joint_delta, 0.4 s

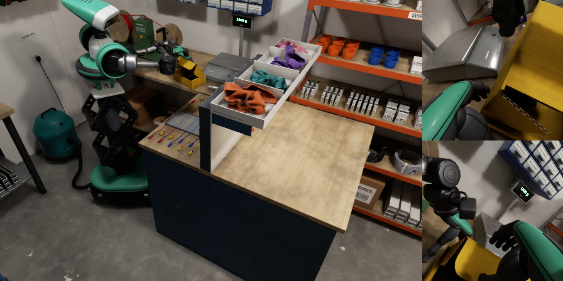R joints 86 27 -92 106 19 -69 84, 561 37 1048, 44 8 -90, 88 17 44, 55, tips 15 12 124, 21 81 126, 4 82 125, -12 82 121, -27 84 109. L joints 49 12 -21 62 49 -72 -17, 626 106 919, -14 -22 -97, -84 54 0, 96, tips 15 12 123, 21 -106 124, 4 -106 126, -13 -106 122, -28 -103 103. Torso joints 318. Base. Camera -347 -1875 1982, 41 66 -63, 86 -52 1

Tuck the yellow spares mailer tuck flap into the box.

R493478504441558525460501t500500500i500500500m500500500r500500500l500500500 L500500500499500500500500t500500501i500500500m500500500r500500500l500499499
